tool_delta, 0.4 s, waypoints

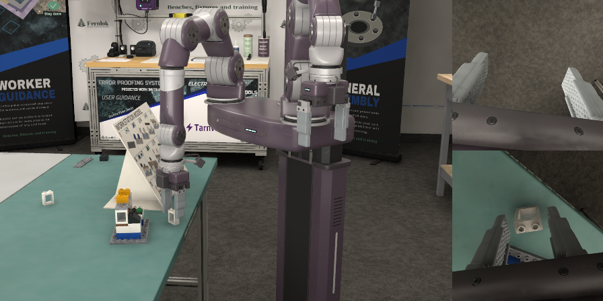R -151 562 1514, 0 100 -1, 67 -1 -74, 48. L 208 271 1183, 0 100 -1, 84 0 55, 94. Base. Camera 1360, 0 25 97, 100 0 0

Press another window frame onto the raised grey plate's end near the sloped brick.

R500500500500500500460 L500500500 B500500500
